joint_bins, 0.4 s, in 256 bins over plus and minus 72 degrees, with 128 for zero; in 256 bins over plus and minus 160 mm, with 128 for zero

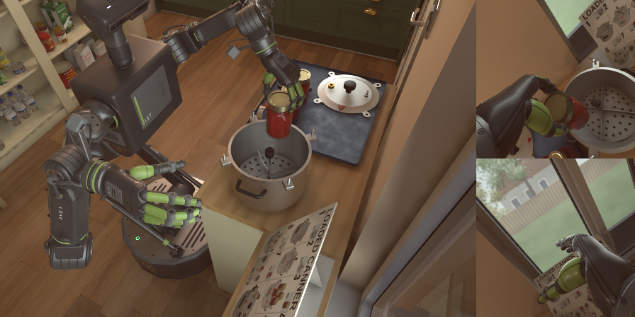R joints 50 55 12 120 59 -79 88, 477 -342 412, 69 68 -25, 72 -66 20, 96, tips 15 -12 123, 21 106 124, 4 106 125, -13 107 122, -28 104 102. L joints 119 30 -84 97 86 -87 58, 493 68 285, 0 0 -100, -98 17 0, 65, tips 15 -6 125, 24 -86 126, 6 -86 125, -10 -43 56, -22 -42 51. Torso joints 295. Base. Camera 737 -608 898, -32 56 -77, 89 45 -4

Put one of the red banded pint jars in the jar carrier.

128 128 128 128 128 128 128 255 128 128 128 128 128 128 128 128 128 128 128 128 128 128 128 116 133 119 144 114 139 141 132 128 128 128 128 128 128 129 128 128 128 127 127 128 128 128 128 128 128 128
